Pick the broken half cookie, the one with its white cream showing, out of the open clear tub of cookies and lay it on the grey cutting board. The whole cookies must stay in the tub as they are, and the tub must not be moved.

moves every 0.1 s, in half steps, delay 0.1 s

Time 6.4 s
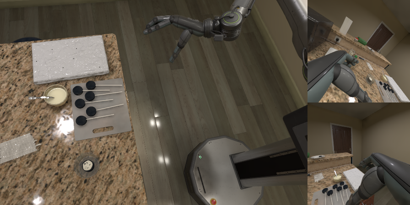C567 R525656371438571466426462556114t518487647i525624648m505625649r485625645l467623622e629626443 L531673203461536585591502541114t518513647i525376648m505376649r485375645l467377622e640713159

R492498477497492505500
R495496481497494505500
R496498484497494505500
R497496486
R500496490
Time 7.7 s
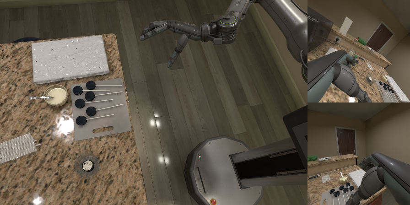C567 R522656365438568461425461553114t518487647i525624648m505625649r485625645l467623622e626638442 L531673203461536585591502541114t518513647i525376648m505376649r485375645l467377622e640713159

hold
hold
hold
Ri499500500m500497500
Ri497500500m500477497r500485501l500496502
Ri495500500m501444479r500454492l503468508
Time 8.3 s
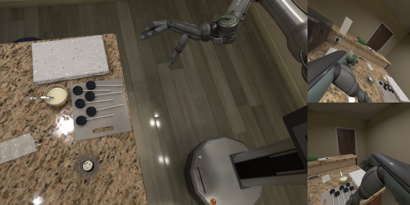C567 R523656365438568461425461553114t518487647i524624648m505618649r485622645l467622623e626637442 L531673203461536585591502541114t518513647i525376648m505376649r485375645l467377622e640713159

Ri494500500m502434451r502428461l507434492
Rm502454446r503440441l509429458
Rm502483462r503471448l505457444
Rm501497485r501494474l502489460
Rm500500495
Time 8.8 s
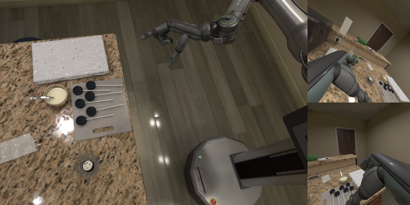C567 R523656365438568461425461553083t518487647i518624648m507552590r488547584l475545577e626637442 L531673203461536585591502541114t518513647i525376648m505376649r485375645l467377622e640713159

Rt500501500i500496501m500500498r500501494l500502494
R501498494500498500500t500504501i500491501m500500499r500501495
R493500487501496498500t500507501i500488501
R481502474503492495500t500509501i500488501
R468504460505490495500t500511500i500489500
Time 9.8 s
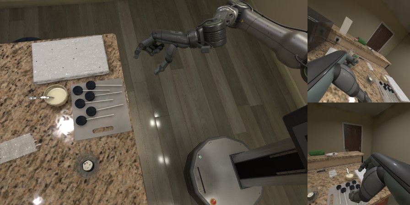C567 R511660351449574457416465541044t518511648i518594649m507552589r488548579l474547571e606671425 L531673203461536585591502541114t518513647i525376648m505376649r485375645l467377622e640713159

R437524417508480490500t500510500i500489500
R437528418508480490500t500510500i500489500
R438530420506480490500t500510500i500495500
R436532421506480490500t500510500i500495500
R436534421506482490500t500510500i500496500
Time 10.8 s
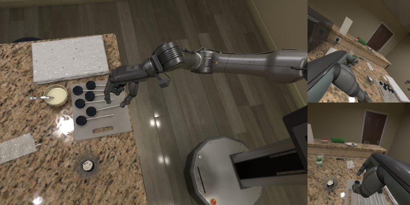C567 R485675318474585454403477512015t517532648i518577649m508552589r488548579l475547571e578692377 L531673203461536585591502541114t518513647i525376648m505376649r485375645l467377622e640713159

R440546428505482488500t501502500i500501500r500499500
R440546428508482490500t501506499i501496499m500500499r500500499l500500499
R440548430508482490500t500499500i500501500m500499500r500500499
R440552430508482490500t500499500r500501500l500499500
R440554432507482488500m500500501r500500501l500500501
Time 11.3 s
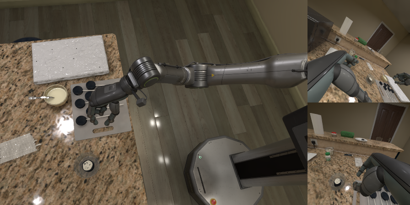C567 R473685302488589456401485497013t518534647i518576649m508552588r488548578l475547570e569690359 L531673203461536585591502541114t518513647i525376648m505376649r485375645l467377622e640713159

R441558434507482488500l500500501
R441558436508482490500
R447558441508482490500
R452556446508482490500
R459550456506484490500
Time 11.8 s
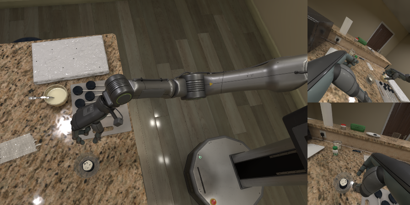C567 R462697289503592460402495482014t518533648i518578649m508552589r488548579l474547571e561681343 L531673203461536585591502541114t518513647i525376648m505376649r485375645l467377622e640713159

R466544463504486493500
R475534475505490495500
R484524483503494497500
R490514494
R496506501
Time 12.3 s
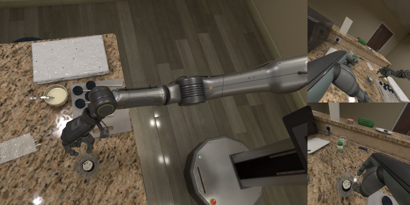C567 R457705282510593464404500474014t518533648i518578649m508552589r488548579l474547571e557673335 L531673202461536585591502541114t518513647i525376648m505376649r485375645l467377622e640713159

hold
hold
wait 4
R501498504
hold
hold
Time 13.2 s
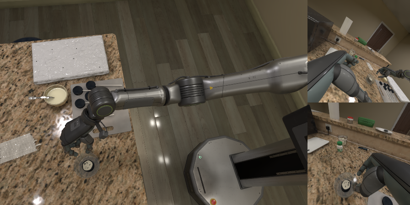C567 R457705283510593464403500474014t518533648i518578649m508552589r488548579l474547571e557673335 L531673202461536585591502541114t518513647i525376648m505376649r485375645l467377622e640713159

hold
R507502488
R514510472
R518526457
R519540450
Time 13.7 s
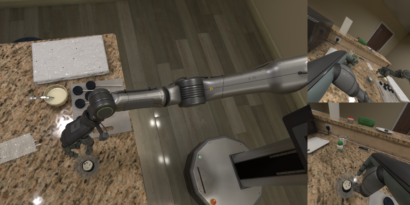C567 R458707279510593464403500474014t518533648i518578649m508552589r488548579l474547571e558674333 L531673203461536585591502541114t518513647i525376648m505376649r485375645l467377622e640713159

R517552461
R512558474
R508554490
R505546497
R504532501
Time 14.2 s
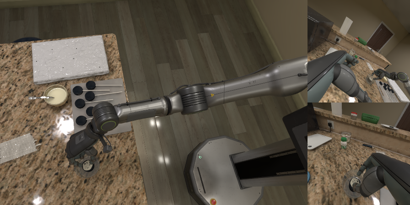C567 R460718274510593464403500474014t518533648i518578649m508552589r488548579l474547571e560678329 L531673202461536585591502541114t518513647i525376648m505376649r485375645l467377622e640713159

R504524501
hold
hold
hold
hold
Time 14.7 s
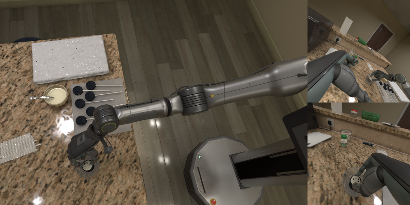C567 R460721274510593464403500474014t518533648i518578649m508552589r488548579l474547571e560679328 L531673202461536585591502541114t518513647i525376648m505376649r485375645l467377622e640713159

R502502501
R502504500
R502506500
R502504500
hold
hold
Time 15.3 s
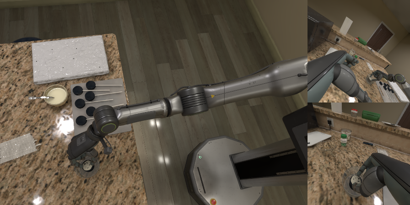C567 R459723274510593464403500474014t518533648i518578649m508552589r488548579l474547571e560679328 L531673202461536585591502541114t518513647i525376648m505376649r485375645l467377622e640713159

R505500503
Rt500502500i500498500m500500499r500500499
Rt500504499i500497499m500500496r500500497l501500497
Rr500500496
Ri500497499m500500496l501500497
Rt500503500i500497500m500500496r500500497l500500497
Rt500503500m500500496r500500497
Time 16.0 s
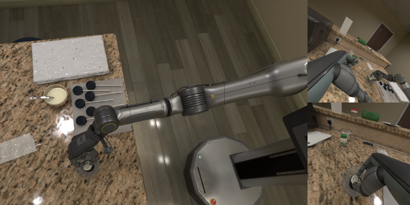C567 R460723274510593464403500474010t519536647i518575648m508552584r488548575l475547568e561679328 L531673202461536585591502541114t518513647i525376648m505376649r485375645l467377622e640713159

Rt500504499i501497499m500500496r500500497l500501497
Rt500505499i501495499m500500496r500500497l501501497
Rt500506499i501495499r500501497l501501497
Rt500507499i501493499m500500497r500501497l500501497
Rm500501497r500501497
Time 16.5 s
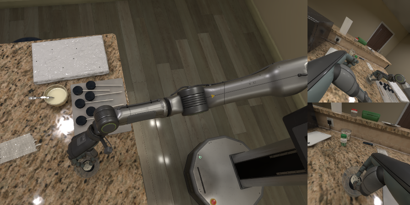C567 R460723274509593464403500474006t519539647i519573648m508552578r489548570l475548563e560679328 L531673202461536585591502541114t518513647i525376648m505376649r485375645l467377622e640713159

Rt500508498i501492498r499501498l500501498
Rt500510497i501490497m500501498r499501498
Rr499502499l500501499
Rr500502499
Rr500502499
hold
R504500501
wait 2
R502492501
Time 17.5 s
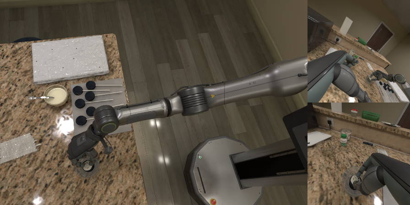C567 R460723274509593464403500474006t519539647i519572649m508554575r488551567l474550561e560679328 L531673202461536585591502541114t518513647i525376648m505376649r485375645l467377622e640713159

R504482501
R502470501
R502458501t501506498i501494498m500500499
R504450501t500502499i500498499
R505444503m500500501r500500501
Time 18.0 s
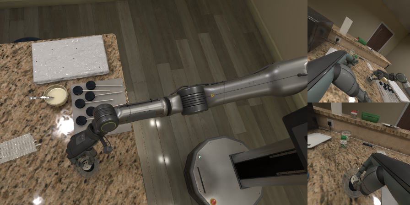C567 R460717274510593464403500474007t518539647i519572649m508554574r488551567l474550561e560678329 L531673202461536585591502541114t518513647i525376648m505376649r485375645l467377622e640713159

R508450506l501500501
R509460510m500499502r500499501
R508476508
Rl500499501
R503494503
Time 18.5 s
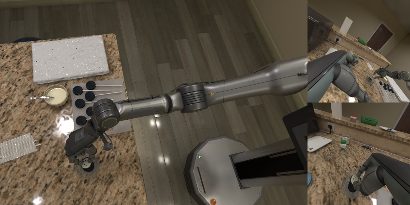C567 R460710275509593464403500474006t518539647i519573648m508553576r488550568l474549562e560678330 L531673202461536585591502541114t518513647i525376648m505376649r485375645l467377622e640713159

hold
hold
R512494514500498500500
R520492530m499500501
R534492558500496500500
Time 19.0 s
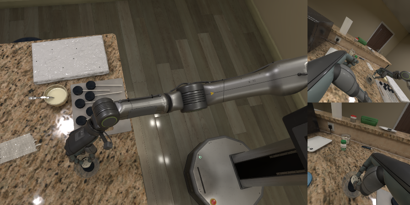C567 R461710277510593464404500474006t518539647i519573648m508553576r488550568l474549562e560679332 L531673202461536585591502541114t518513647i525376648m505376649r485375645l467377622e640713159

R548492581500494500500
R559494601500492500500t500504499i500496499
R566496614500490498500t501505499i501494499m500501499r500501499l501501499
R570502621500490498500t501507498i501493498
R570506621500490498500t501508498i502492497m500501498l500501499
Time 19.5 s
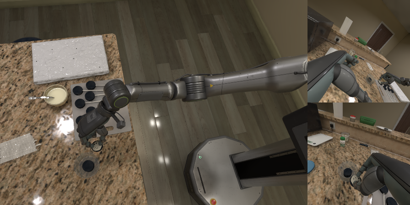C567 R472709296511593465405499469006t518539647i519573649m507553576r488551568l474549561e566688350 L531673203461536585591502541114t518513647i525376648m505376649r485375645l467377622e640713159

R570512619500490498500t501509498i502490497r499500499
R566516612500492498500t501510497
R560524605500492498500i501490497
R555530594500492498500
R546538579500492498500
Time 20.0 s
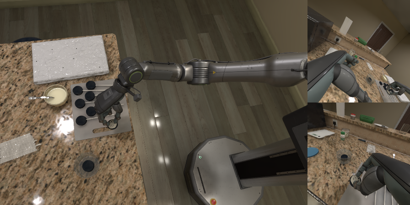C567 R484713319513593465407500464006t518539647i519572649m507554575r487551567l474550561e577694371 L531673203461536585591502541114t518513647i525376648m505376649r485375645l467377622e640713159

R539544567t501508498i501492498r500501499
R530548548t501507498i501493498
R523550534t500502499i500498499
R515548519m500500501r500500501
R509542512r500499501l501499501
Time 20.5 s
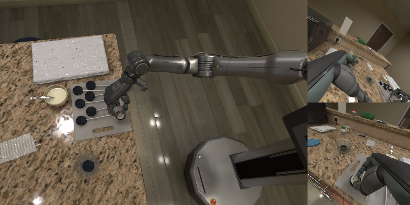C567 R489723329514593466408500462007t518539647i519573648m507554575r488551567l474550561e584698379 L531673203461536585591502541114t518513647i525376648m505376649r485375645l467377622e640713159

R505532505m500499502
R504522501r500499501
R504512499
hold
hold
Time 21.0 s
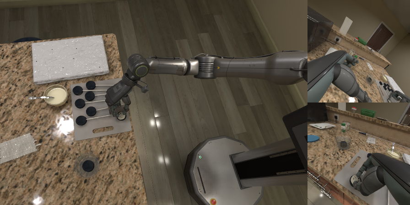C567 R490728330515593466408500462006t518539647i519573648m507552576r488550568l474549562e585699379 L531673203461536585591502541114t518513647i525376648m505376649r485375645l467377622e640713159

R502498500
hold
hold
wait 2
R501496498
hold
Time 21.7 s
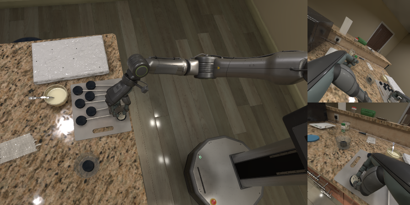C567 R490728330515593466408500462006t518539647i519573648m507552576r488550568l474549562e585699379 L531673203461536585591502541114t518513647i525376648m505376649r485375645l467377622e640713159

hold
Rt500502500i500498500m500500502r500500501l500500501
Rt500498500i500502500m500500506r500500503l501499504
Rt499494501i499506501r500499504
R504498499t499492501i499507501m500499509r500498508l501498507
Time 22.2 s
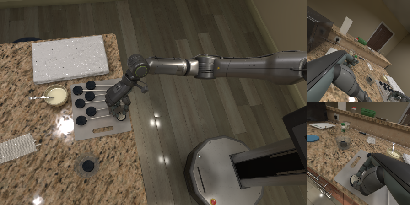C567 R490728329515593466408500462009t518537647i519575649m508552581r488550571l474548565e585699379 L531673203461536585591502541114t518513647i525376648m505376649r485375645l467377622e640713159

Rt500494501m500500506
Rm500499504r500499505l500499505
Rm500501502
hold
R502496500r500500501
R502494500
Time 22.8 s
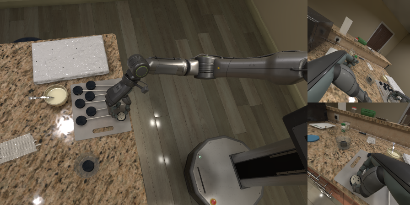C567 R490728329514593466408500462017t518531648i518580650m508552588r488548578l474546571e585699379 L531673203461536585591502541114t518513647i525376648m505376649r485375645l467377622e640713159

R502486500
R502478500
R504468499t500497500i500503500
R506458499t500494500i500506500
R512446499t500491500i500509500
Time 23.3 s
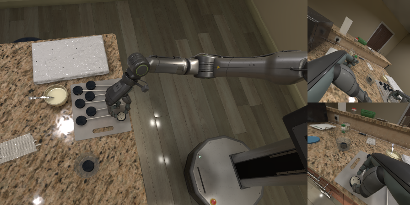C567 R490724329514593466408500462021t518529648i518583650m508552588r488548579l474546571e585698380 L531673203461536585591502541114t518513647i525376648m505376649r485375645l467377622e640713159

R518432500498500500500
R532424503496500499500
R546420503495498497500
R556426503493498498500
R563436503
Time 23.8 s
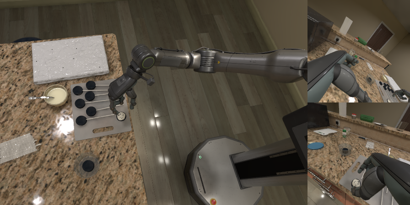C567 R496710330515592464408500462031t518522648i518590650m508552588r488548579l474546571e585694387 L531673203461536585591502541114t518513647i525376648m505376649r485375645l467377622e640713159

R556452503495500497500
R548468501
R531480501497500497500
hold
hold
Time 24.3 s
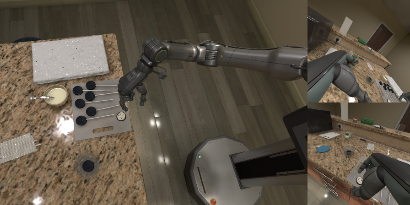C567 R504703330516591462408500462031t518522648i518590650m508552588r488548579l474546571e589693393 L531673203461536585591502541114t518513647i525376648m505376649r485375645l467377622e640713159

hold
hold
hold
hold
hold
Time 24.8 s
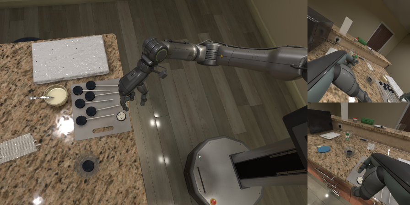C567 R505703330516591461408500462031t518522648i518590650m508552588r488548579l474546571e589693393 L531673203461536585591502541114t518513647i525376648m505376649r485375645l467377622e640713159

hold
hold
hold
hold
hold
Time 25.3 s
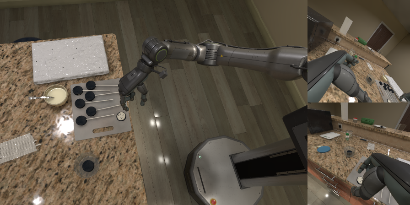C567 R505703330516591461408500462031t518522648i518590650m508552588r488548579l474546571e589693393 L531673203461536585591502541114t518513647i525376648m505376649r485375645l467377622e640713159

done
